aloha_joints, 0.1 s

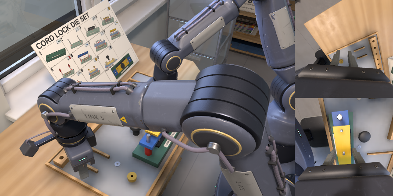R joints -21 34 18 102 -30 62 -33, 395 -5 109, 0 -1 -100, 100 -2 0, 54. L joints -6 20 -12 90 -17 69 60, 471 294 161, 0 0 -100, 86 -52 1, 25. Torso joints 425. Base. Camera 147 561 740, 35 -65 -67, -88 -47 0
[-0.110, 0.356, -0.216, 1.574, -0.292, 1.196, 1.042, 0.23, -0.371, 0.602, 0.317, 1.776, -0.524, 1.081, -0.578, 0.49, 0.425, 0.000, 0.000, 0.000]

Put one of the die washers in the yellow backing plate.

[-0.110, 0.356, -0.216, 1.574, -0.292, 1.195, 1.042, 0.23, -0.371, 0.589, 0.323, 1.766, -0.514, 1.100, -0.585, 0.49, 0.425, 0.000, 0.000, 0.000]
